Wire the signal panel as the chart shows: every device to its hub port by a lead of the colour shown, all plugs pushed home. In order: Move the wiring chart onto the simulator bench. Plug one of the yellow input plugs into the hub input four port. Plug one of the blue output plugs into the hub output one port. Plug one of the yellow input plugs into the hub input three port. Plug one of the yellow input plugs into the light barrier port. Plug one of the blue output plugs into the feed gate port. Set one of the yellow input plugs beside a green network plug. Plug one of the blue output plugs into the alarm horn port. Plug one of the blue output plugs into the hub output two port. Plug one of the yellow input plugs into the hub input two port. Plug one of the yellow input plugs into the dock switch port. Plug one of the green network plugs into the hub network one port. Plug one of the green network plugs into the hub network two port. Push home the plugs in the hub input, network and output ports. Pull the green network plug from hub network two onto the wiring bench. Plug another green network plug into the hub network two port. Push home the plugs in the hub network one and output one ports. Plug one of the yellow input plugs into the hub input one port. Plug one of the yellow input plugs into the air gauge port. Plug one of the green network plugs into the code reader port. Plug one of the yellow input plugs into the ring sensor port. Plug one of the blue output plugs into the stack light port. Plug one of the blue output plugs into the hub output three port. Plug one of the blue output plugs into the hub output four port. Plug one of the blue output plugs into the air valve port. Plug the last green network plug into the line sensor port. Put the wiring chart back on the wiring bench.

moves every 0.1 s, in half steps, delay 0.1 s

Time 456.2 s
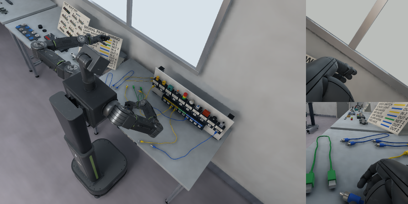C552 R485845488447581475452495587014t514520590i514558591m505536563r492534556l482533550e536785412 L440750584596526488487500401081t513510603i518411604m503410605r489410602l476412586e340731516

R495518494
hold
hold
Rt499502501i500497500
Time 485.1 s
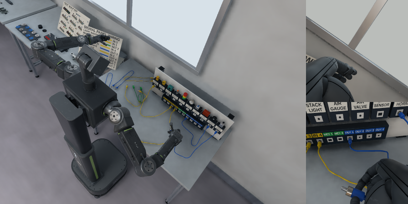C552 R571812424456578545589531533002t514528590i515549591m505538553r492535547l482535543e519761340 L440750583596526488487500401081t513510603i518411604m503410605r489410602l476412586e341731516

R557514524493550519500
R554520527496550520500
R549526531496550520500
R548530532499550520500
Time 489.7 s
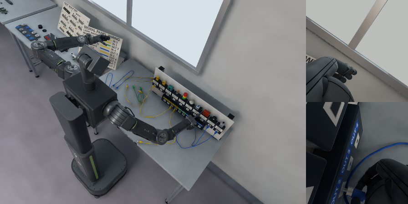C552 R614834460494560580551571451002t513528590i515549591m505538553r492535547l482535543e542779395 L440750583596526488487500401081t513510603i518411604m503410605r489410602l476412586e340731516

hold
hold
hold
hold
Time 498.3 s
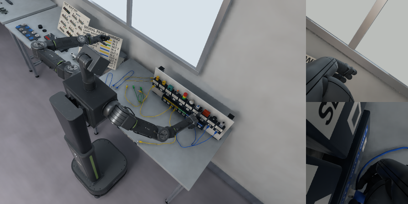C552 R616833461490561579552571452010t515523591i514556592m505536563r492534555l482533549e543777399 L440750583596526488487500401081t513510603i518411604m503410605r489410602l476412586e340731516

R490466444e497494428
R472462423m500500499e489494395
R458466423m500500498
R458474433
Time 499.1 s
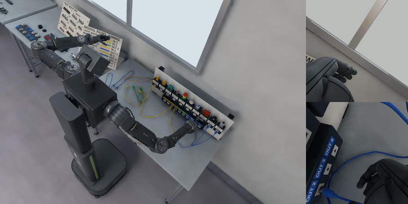C552 R610826447490561579552571452014t514521591i514558592m505537563r492534555l482532550e540776379 L440750583596526488487500401081t513510603i518411604m503410605r489410602l476412586e340731516

hold
hold
R499458499
R499418499
R499382499e523448472
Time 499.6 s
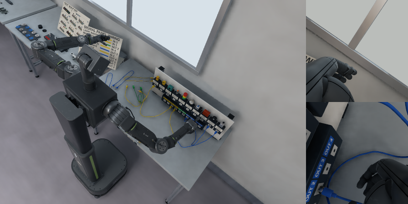C552 R609826446490561579552571452014t514521591i514558592m505537563r492534555l482532550e540775378 L440750583596526488487500401081t513510603i518411604m503410605r489410602l476412586e340731516

R499368499e530426465
R499362499e536404462
R497370497e534402467
R497406497e524422476
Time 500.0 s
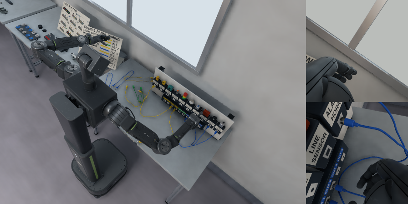C552 R610807447490561579552570452014t515521591i514558592m505537563r492534555l482532550e544766373 L440750583596526488487500401081t513510603i518411604m503410605r489410602l476412586e340731516

R497450494e514452485
R499482496e506476495
hold
hold
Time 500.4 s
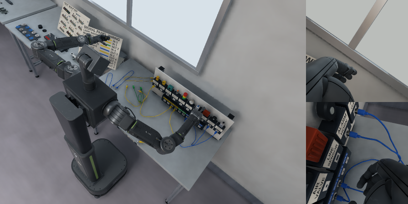C552 R609796446490561579552571452014t515521591i514558592m505537563r492534555l482532550e547756370 L440750583596526488487500401081t513510603i518411604m503410605r489410602l476412586e340731516

hold
hold
B498503500
B491512500
B482525500
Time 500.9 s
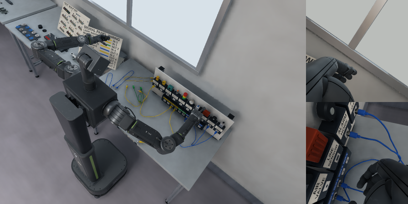C552 R609796446490561579552571452014t515521591i514558592m505537563r492534555l482532550e547756370 L440750583596526488487500401081t513510603i518411604m503410605r489410602l476412586e340731516

B473537500
B468544500
B466546500
B468544499
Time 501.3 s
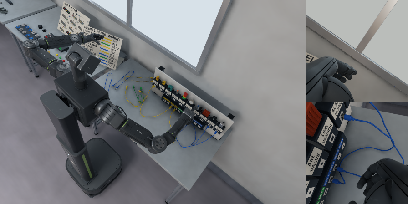C552 R593796448490561579552571452014t515521591i514558592m505537563r492534555l482532550e530755371 L424750585596526488487500401081t513510603i518411604m503410605r489410602l476412586e323731517

B473537499
B482525500
B491512500
hold
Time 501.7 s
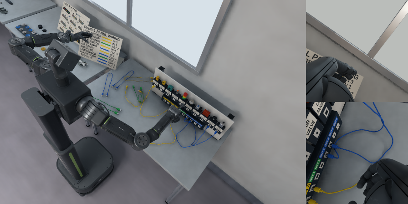C552 R573795450490561579552571452014t515521591i514558592m505537563r492534555l482532550e512756373 L403751587596525488487500401081t513510603i518411604m503410605r489410602l476412586e305731520

hold
hold
hold
hold
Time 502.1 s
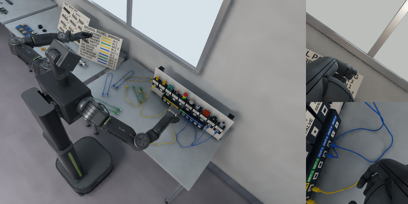C552 R574797450490561579551571452014t515521591i514558592m505537563r492534555l482532550e511756373 L405750587596526487487500401081t513510603i518411604m503410605r489410602l476412586e304731520

hold
hold
hold
hold
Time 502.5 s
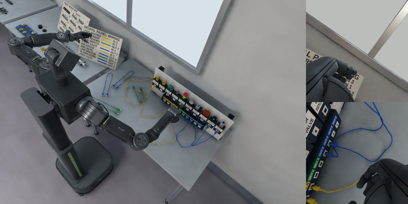C552 R573796450490561579552571452014t515521591i514558592m505537563r492534555l482532550e511756373 L404750587596526488487500401081t513510603i518411604m503410605r489410602l476412586e304731520

hold
hold
R466496531497494494500
R436496563493490490500
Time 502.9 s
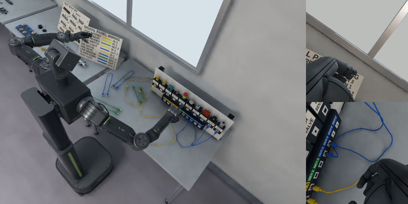C552 R573796450490561579552571452014t515521591i514558592m505537563r492534555l482532550e511756373 L404750587596526487487500401081t513510603i518411604m503410605r489410602l476412586e304731520

R407494591491484484500e506510522
R398492602490484482500e510508532
R392492608491482481500e516500542
R391494606491482481500e520494552
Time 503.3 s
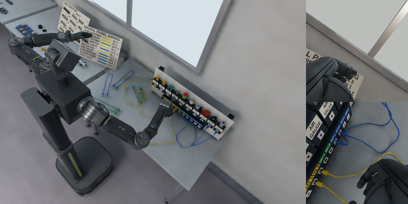C552 R560796463489566575560564453014t515521591i514558592m505537563r492534555l482532550e511757375 L404750587596526488487500401081t513510603i518411604m503410605r489410602l476412586e304731520

R391494606491480481500e524488562
R391496606491480481500e524486572
R391496606491480481500e525484585
R391496606493482480500e523482595
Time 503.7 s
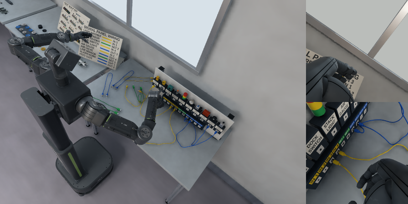C552 R544795479489570570571555456014t515521591i514558592m505537563r492534555l482532550e515756384 L404750587596526488487500401081t513510603i518411604m503410605r489410602l476412586e304731520

R390496605493482480500e521474605
R390496605493482480500e518466616
R390496605493482480500e512460624
R392496605494482478500e503456635
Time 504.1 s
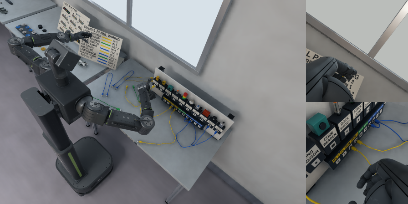C552 R528795496490574566580545461014t515521591i514558592m505537563r492534555l482532550e518753399 L404750587596526488487500401081t513510603i518411604m503410605r489410602l476412586e304731520

R392498605494482478500e494450637
R392500605494482478500e482442645
R393508602494482478500e468450647
R396518599494482478500e456462642
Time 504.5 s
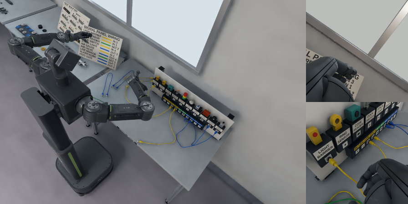C552 R512796512493578563588535467014t515521591i514558592m505537563r492534555l482532550e518746419 L404750587596526488487500401081t513510603i518411604m503410605r489410602l476412586e304731520

R403544593496480477500e445490630
R412568585496480477500
R420592575498480477500
R427606568498482477500
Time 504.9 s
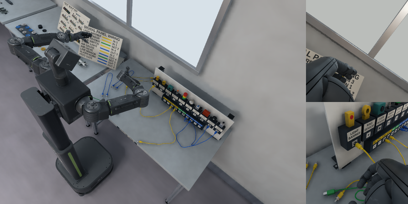C552 R497803527496580560594523475014t515521591i514558592m505537563r492534555l482532550e511742440 L404751587596526488487500401081t513510603i518411604m503410605r489410602l476412586e304731520

R429614564500482479500e415570585
R432618561500482479500e408574574
R439624552500482479500e404576564
R450626543500482479500e404594543
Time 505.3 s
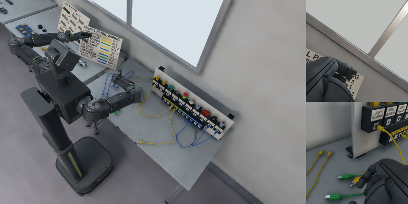C552 R487820538500581558598511484014t515521591i514558592m505537563r492534555l482532550e499752454 L404751587596526488487500401081t513510603i518411604m503410605r489410602l476412586e304731520

R466616525501486480500e417598518
R481598509499488484500e435592499
R493566498
R497538494500496494500
